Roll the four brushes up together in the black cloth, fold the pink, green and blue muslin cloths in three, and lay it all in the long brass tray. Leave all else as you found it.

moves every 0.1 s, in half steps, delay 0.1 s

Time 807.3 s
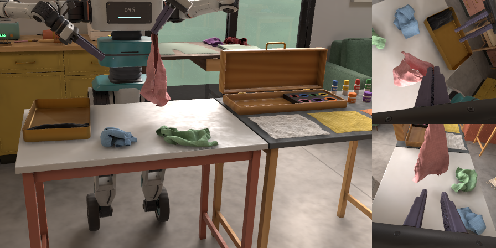C520 R422583662578560517521501402030e314544701 L468558676447585491416450523002e546530737

R517538510503496481500 L509496504489532489500e490488492
R517538510503498481500 L507498502488530487500
R518538512504498482500 L507498504488530487500
R520540513506498482500 L509496504487532489500
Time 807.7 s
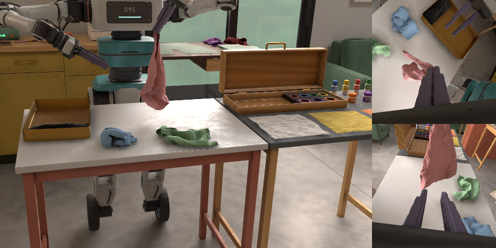C520 R425592664585548521523500403030e313550701 L470557677454589496421461547002e543528735

R524542512506496482497 L509498504487532489500
R524542512503496481497 L509498504488530487500
R522538511502498483500e511528493 L509498502488530487500
R512522507502500491500e505512497 L507498502487532489500
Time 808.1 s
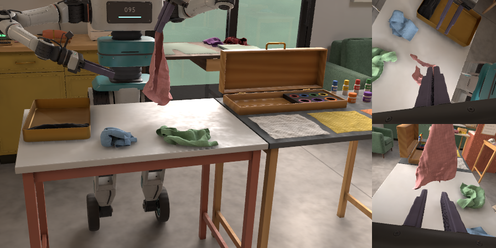C520 R431602667591534524526500403027e316557700 L472557677462593497434475571002e541526733

Re503502497 L507498504487532489500
R501500502500500500500 L510498506488530487500
L507498504488530487500
R500500500 L507498502489532489500
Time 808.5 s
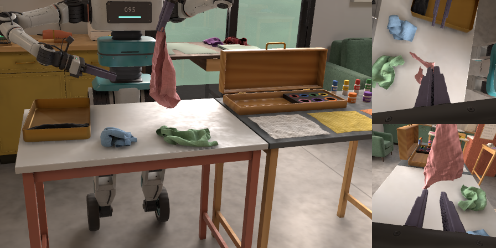C520 R431602667591534524526500403027e316558699 L474556678470595496451488587002e539525732

L509498504489532489500
L509498504487530489500
L507498502489528489500e499490504
L504498501494516493500
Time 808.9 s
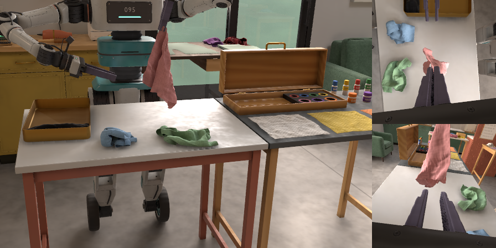C520 R431602667591534524526500403027e316558699 L476556679477597494471499596002e538524732

hold
hold
L500500500500500500500
hold
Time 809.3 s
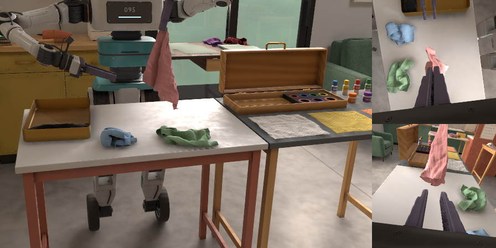C520 R431602667591534524526500403027e316558699 L476556679477597494471499596002e538523732

hold
hold
hold
hold
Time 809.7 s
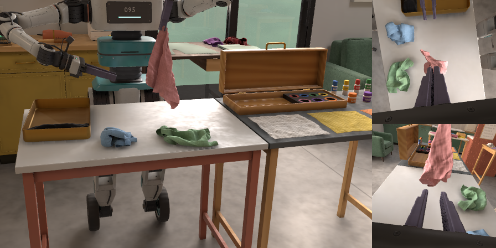C520 R431602667591534524526500403027e316558699 L476556679477597494471499596002e538523732

hold
hold
hold
hold
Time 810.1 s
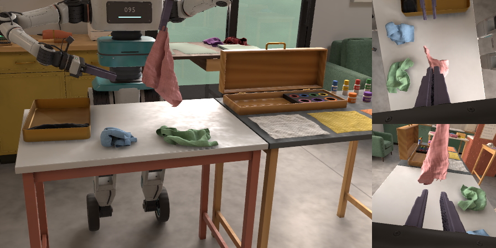C520 R431602667591534524526500403027e316558699 L476556679477597494471499596002e538523732

hold
hold
hold
hold
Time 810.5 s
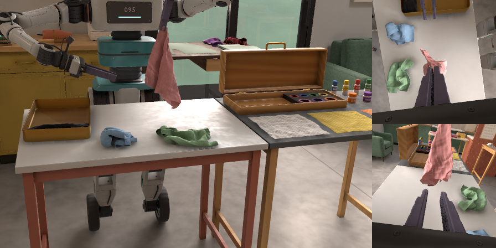C520 R431602667591534524526500403027e316558699 L476556679477597494471499596002e538523732

hold
hold
hold
hold
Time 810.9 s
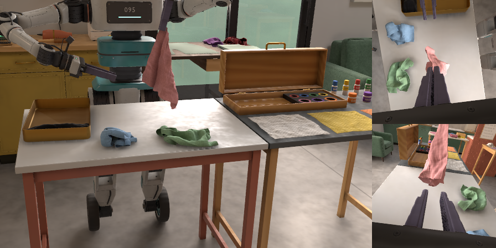C520 R431602667591534524526500403027e316558699 L476556679477597494471499596002e538523732

hold
hold
hold
hold
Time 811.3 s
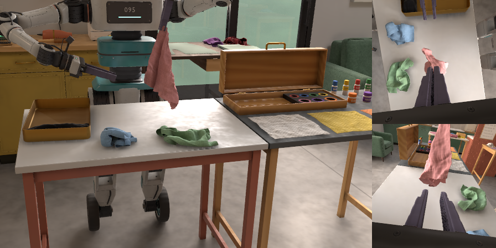C520 R431602667591534524526500403027e316558699 L476556679477597494471499596002e538523732

hold
hold
hold
hold
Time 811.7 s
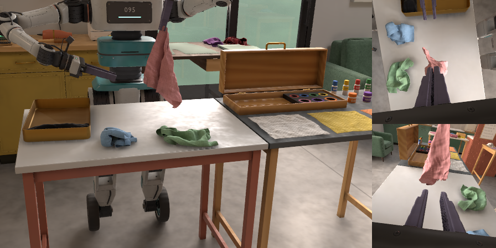C520 R431602667591534524526500403027e316558699 L476556679477597494471499596002e538523732

hold
hold
hold
hold
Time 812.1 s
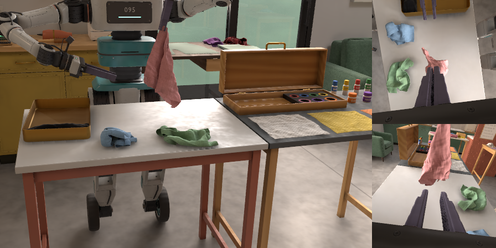C520 R431602667591534524526500403027e316558699 L476556679477597494471499596002e538523732

hold
hold
hold
hold
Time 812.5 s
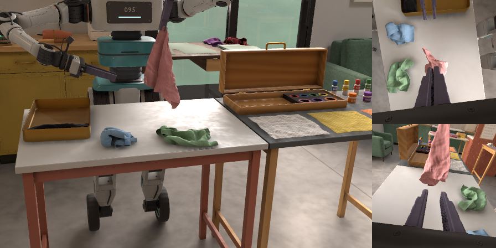C520 R431602667591534524526500403027e316558699 L476556679477597494471499596002e538523732

hold
hold
hold
hold
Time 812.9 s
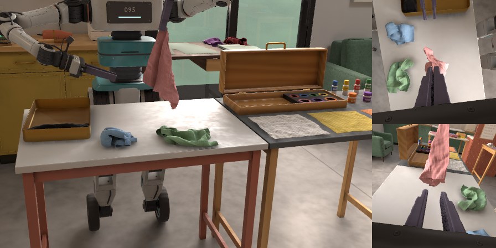C520 R431602667591534524526500403027e316558699 L476556679477597494471499596002e538523732

hold
hold
hold
hold
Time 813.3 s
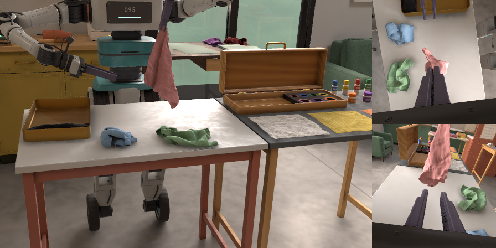C520 R431602667591534524526500403027e316558699 L476556679477597494471499596002e538523732

hold
hold
hold
hold
